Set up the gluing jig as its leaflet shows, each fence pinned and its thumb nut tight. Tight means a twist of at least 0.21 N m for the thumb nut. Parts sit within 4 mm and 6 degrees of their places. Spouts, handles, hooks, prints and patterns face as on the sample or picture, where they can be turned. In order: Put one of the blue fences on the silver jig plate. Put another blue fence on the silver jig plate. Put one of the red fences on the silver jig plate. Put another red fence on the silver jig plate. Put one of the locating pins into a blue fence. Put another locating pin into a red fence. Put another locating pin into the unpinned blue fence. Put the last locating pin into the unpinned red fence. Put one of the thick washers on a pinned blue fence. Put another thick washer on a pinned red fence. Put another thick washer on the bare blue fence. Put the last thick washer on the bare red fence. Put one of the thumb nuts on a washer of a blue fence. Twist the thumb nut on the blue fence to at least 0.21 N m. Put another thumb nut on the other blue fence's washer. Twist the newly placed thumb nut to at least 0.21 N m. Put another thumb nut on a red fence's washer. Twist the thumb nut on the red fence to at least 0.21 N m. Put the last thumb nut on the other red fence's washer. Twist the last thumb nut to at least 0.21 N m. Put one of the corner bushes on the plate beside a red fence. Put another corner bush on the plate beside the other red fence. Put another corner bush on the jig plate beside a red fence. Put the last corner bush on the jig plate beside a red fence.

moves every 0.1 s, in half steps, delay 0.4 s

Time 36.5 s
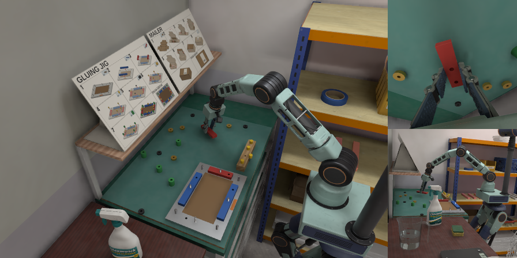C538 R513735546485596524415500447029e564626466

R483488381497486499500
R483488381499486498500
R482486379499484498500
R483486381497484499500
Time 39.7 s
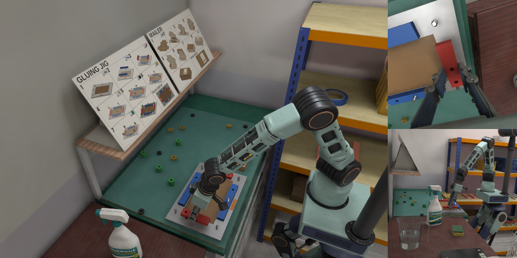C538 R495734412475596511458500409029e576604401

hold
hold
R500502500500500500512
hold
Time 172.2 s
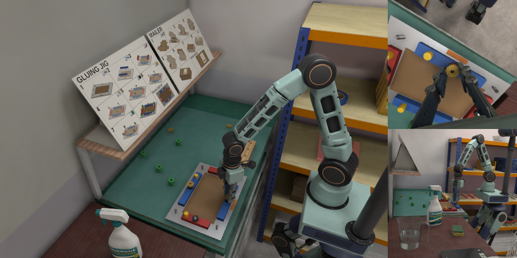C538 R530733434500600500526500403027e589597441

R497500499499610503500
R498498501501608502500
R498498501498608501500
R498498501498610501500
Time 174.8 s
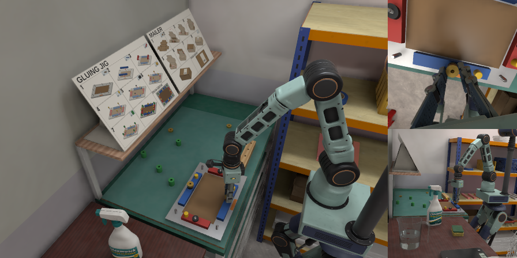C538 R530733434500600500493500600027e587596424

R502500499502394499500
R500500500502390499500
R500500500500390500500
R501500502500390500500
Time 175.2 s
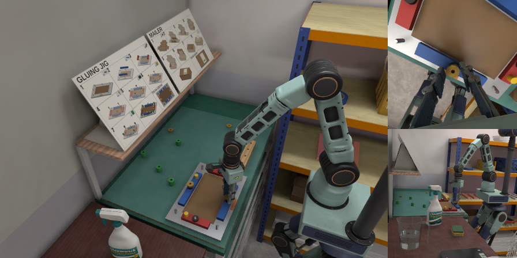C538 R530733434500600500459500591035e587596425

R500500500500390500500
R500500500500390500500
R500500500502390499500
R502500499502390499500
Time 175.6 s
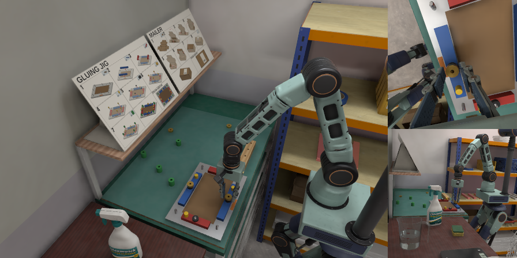C538 R530733434500600500406500533035e588596428

R502500499500390500500e503502527
R501500502500392500500
R501500502502392499500
R499500498502390499500
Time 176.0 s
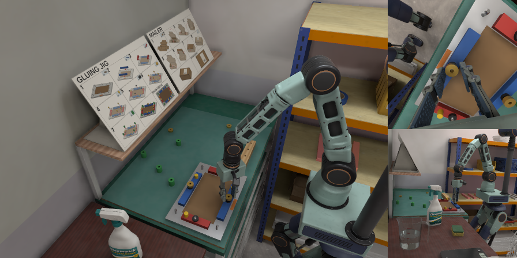C538 R530733434500600500412500453035e588596432

R499500498499390498500
R500500500499392498500
R498500501502390499500
R500500500502390499500e505508531
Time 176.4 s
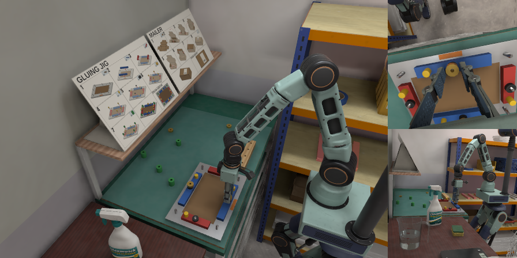C538 R530733434500600500475500403035e589596437

R500500500500390500500
R499500503500392500500
R500500500500390500500
R500502500501390497500
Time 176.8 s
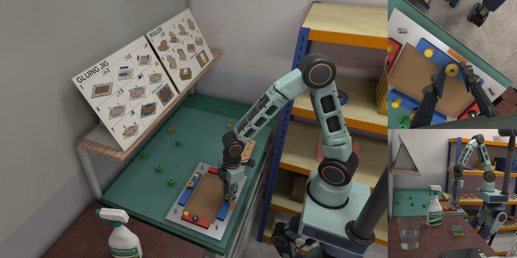C538 R530733434500600500554500416035e589597442

R500500500502390499500
R499500498500392500500e503518547
R502500499499392498500
R498500501499394498500
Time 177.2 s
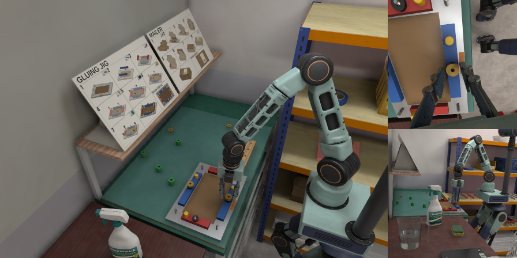C538 R530733433500600500599500483035e590599449

R498500501500408500500
R500500500500428500500
R502500499500458500500
hold
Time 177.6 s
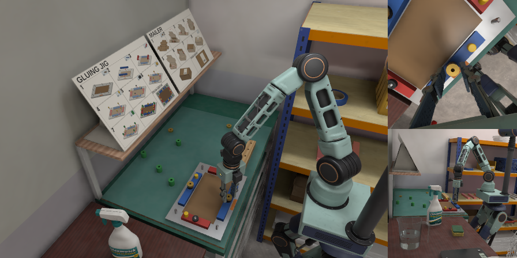C538 R530733433500600500579500561035e590603459

hold
R500500500500500500500
hold
R500500500500504500465
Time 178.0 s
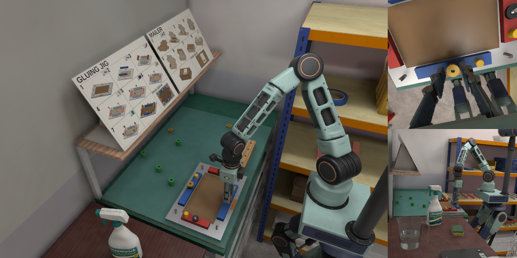C538 R530732433500600500536500593035e591607466

R500500500500526500500
R500500500500552500500
R499500498500578500500
R499500498501596502500
R499500498501608502500
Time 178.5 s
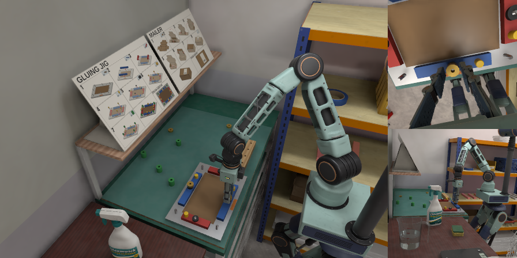C538 R530732433500600500537500593035e591607466

R499500498498608501500
R499500498498610501500
R499500498501610502500
R499500498501610502500
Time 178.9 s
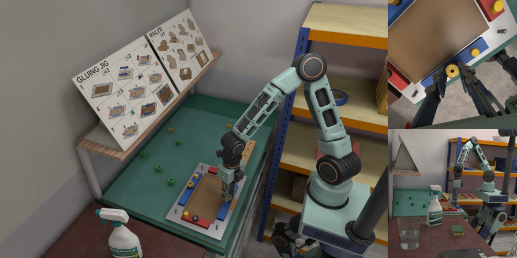C538 R530733434500600500580500561027e590603458

R499500498501608502500
R499500498498610501500
R499500498498612501500
R499500498501610502500
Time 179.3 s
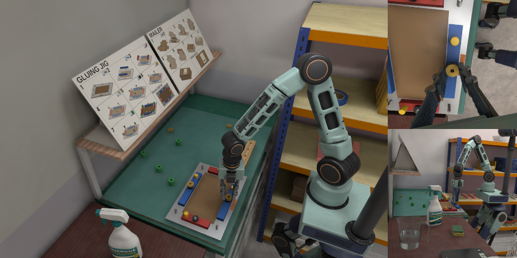C538 R530733434500600500598500482027e590599449

R499500498500608500500
R499500498498608501500
R499500498499610503500
R499500498499610503500
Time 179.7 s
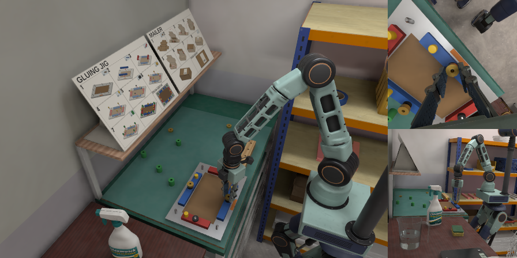C538 R530733434500600500554500416027e589597442

R499500498498608501500
R499500498498610501500
R499500498498612501500e497500488
R499500498498610501500
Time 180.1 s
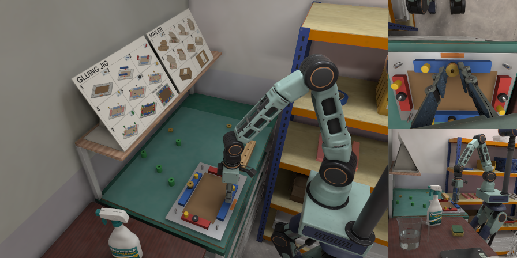C538 R530733434500600500475500403027e589596436

R499500498498608501500
R499500498498610501500
R499500498498608501500
R499500498498610501500
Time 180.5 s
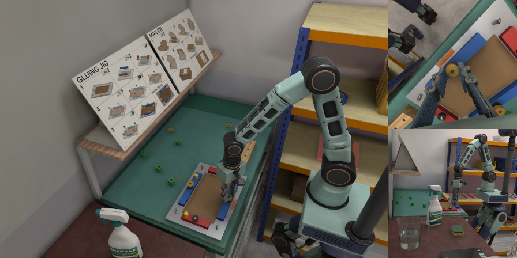C538 R530733434500600500412500453027e588596432

R499500498500612500500
R499500498500610500500
R499500498498606501500
R499500498498592501500
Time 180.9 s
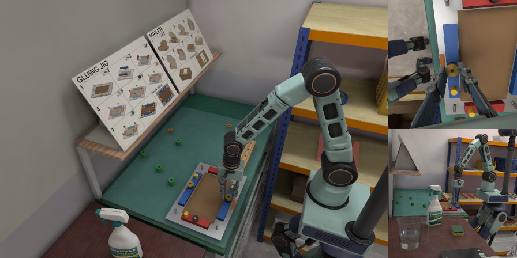C538 R530733434500600500405500532027e587596428

R497500499500574500500
R497500499500542500500
hold
hold
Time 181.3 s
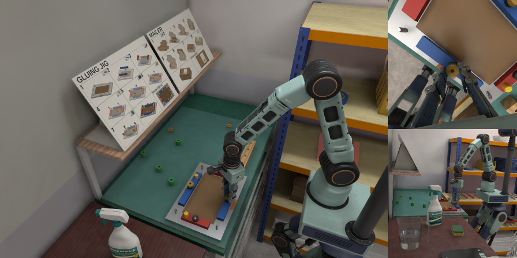C538 R530733434500600500459500591027e587596425

R499500498500474500510
R499500498500444500508
R499500498500418500500
R501500502500402500500
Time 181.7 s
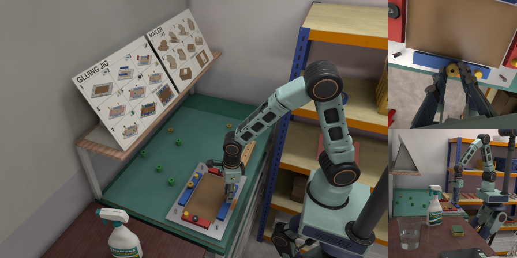C538 R530733434500600500493500600027e586596423

R501500502500394500500
R500500500500392500500e506500524
R500500500500390500500
R501500502502390499500
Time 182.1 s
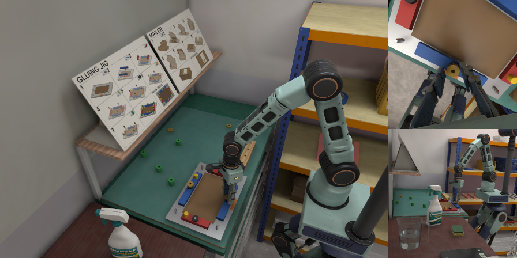C538 R530733434500600500458500591035e587596424

R502502499502390499500
R502502499500392500500
R500500500500390500500
R500500500500390500500
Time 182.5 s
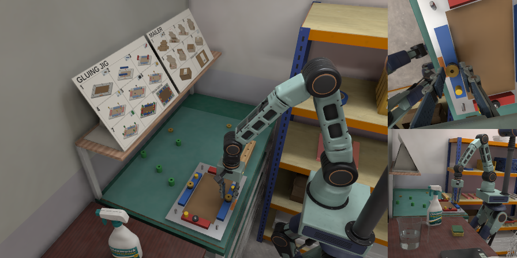C538 R530733434500600500405500532035e588596429

R500500500500390500500
R500500500502390499500e503502527
R501500502502392499500
R501500502500392500500
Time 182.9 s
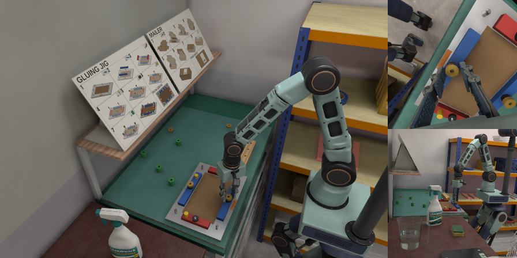C538 R530733434500600500412500452035e588596432

R500500500499390498500
R500500500502392499500
R498500501502390499500
R500500500502388499500
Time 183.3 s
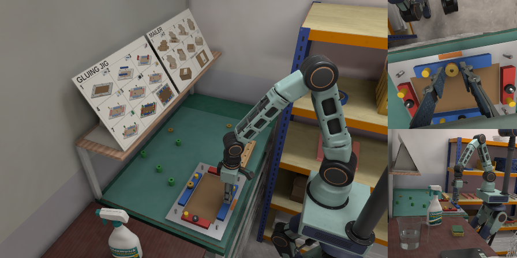C538 R530733434500600500476500403035e589597437

R500500500500390500500
R500500500499392498500e503510538
R500500500501390497500
R500502500500396500500
